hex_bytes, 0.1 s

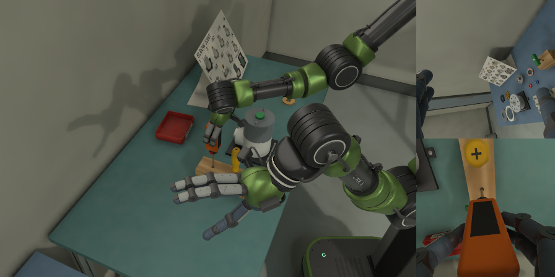R 20 846 876, -21 98 5, -41 -4 -91, 35, tips 0 -27 144, 12 25 146, -12 25 147. L -18 526 358, -92 32 -24, 31 95 8, 126, tips 0 75 145, 12 -74 147, -12 -74 147. Base. Camera 1888, 0 70 72, 100 0 0

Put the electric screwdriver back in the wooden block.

8207F5895800800800D74800800800800800800800800800800800800800800800000800800800800800800800800800800800800
